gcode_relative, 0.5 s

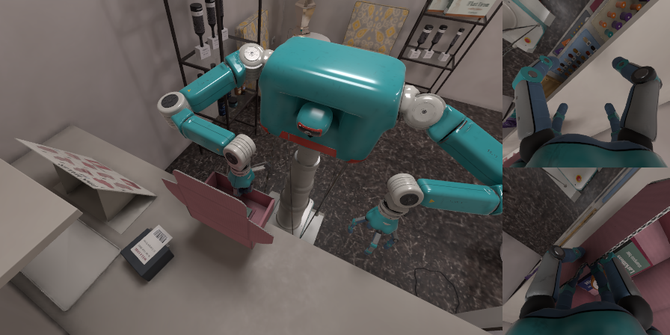R 375 -134 1014, -3 -1 -100, 100 0 -3, 4, tips 0 -11 121, 4 0 121, 0 7 121, -4 0 121. L 320 300 979, 26 0 -97, -1 100 0, 96, tips 0 54 123, 55 0 123, 0 -55 123, -55 0 123. Base. Camera 747 93 1696, -55 -28 -79, -47 88 1

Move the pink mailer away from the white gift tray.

T1 G91 G1 X7.3 Y19.9 Z-13.5 A0.0 B0.0 C0.0 S0.0
T1 M100 (index) -1.0 0.0 2.0
T1 M100 (middle) 0.0 -0.9 1.9
T1 M100 (ring) 1.1 0.0 2.0
T2 G91 G1 X0.0 Y0.0 Z0.0 A0.0 B0.0 C0.0 S85.0
T2 M100 (thumb) 0.0 -4.4 -0.3
T2 M100 (index) -8.6 0.0 -0.1
T2 M100 (middle) 0.0 6.0 -0.1
T2 M100 (ring) 7.4 0.0 0.4
